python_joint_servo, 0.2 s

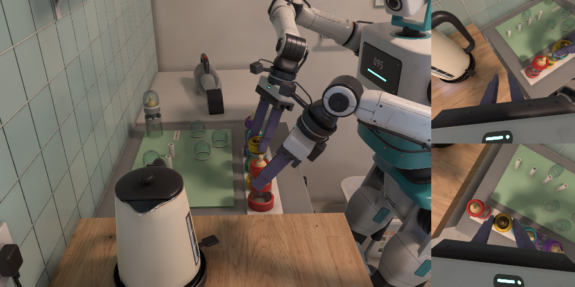R joints 115 6 -103 91 -84 74 74, 490 48 144, 34 6 -94, 17 -99 0, 53. L joints 102 70 -88 105 -83 67 1, 541 285 182, 47 -33 -82, -58 -82 0, 26. Torso joints 327. Base. Camera 738 1024 679, -12 -87 -47, -99 16 -4
right.servo_j([2.012, 0.110, -1.799, 1.589, -1.469, 1.294, 1.294])
right.gripper.move(0.053)
left.servo_j([1.782, 1.224, -1.529, 1.836, -1.447, 1.171, 0.016])
left.gripper.move(0.026)
torso.move(0.327)
base.move(0.000, 0.000, 0.000)

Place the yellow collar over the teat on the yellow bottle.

right.servo_j([1.991, 0.108, -1.818, 1.601, -1.494, 1.272, 1.312])
right.gripper.move(0.043)
